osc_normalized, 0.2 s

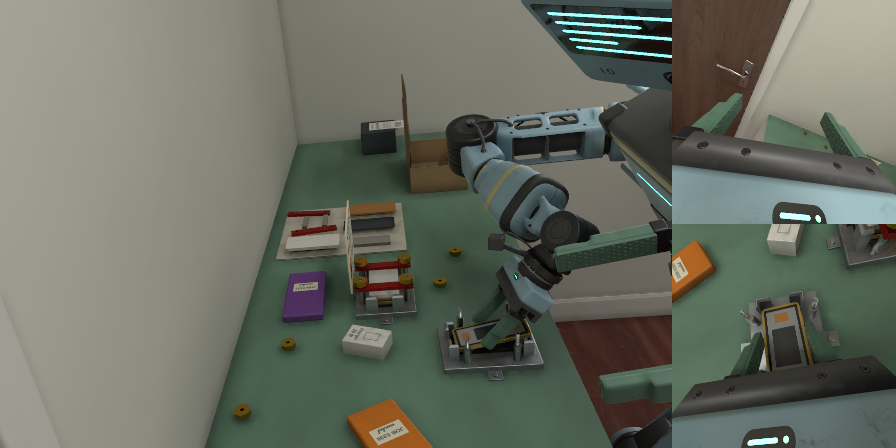R 426 -9 864, 64 3 -76, 6 -100 1, 58. L 430 491 1230, 98 -5 -18, 0 -96 27, 110. Base. Camera 570 881 1506, 8 -90 -43, -99 -4 -11

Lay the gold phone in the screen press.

[0.004, -0.002, -0.007, 0.001, -0.008, -0.003, -0.33, 0.000, 0.000, 0.000, 0.000, 0.000, 0.000, -1.00, 0.000, 0.000, 0.000]
